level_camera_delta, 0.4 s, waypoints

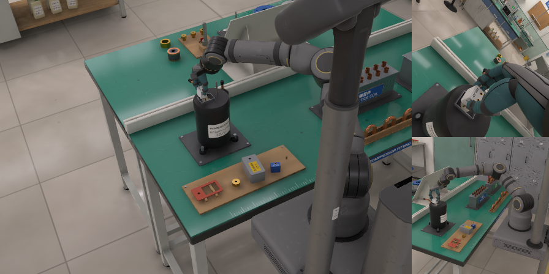R -73 871 1231, 0 100 0, -46 0 89, 25, tips 13 21 104, 20 58 105, 5 58 106. Base. Camera 1099, -5 66 75, 100 7 0

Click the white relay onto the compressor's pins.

R501504499501500498485t500508498i499495499m500495498 B500500500
